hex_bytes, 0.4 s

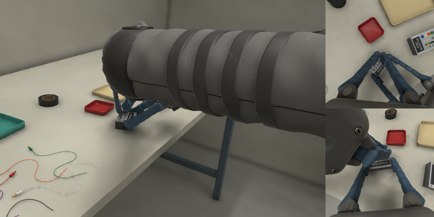R -56 409 837, -77 64 6, 8 0 100, 69. L -89 389 858, -21 88 43, 90 0 43, 3. Camera 433, 3 41 91, 100 -8 0

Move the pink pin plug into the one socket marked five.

8007FF8018008008008678007FF800800800800E31
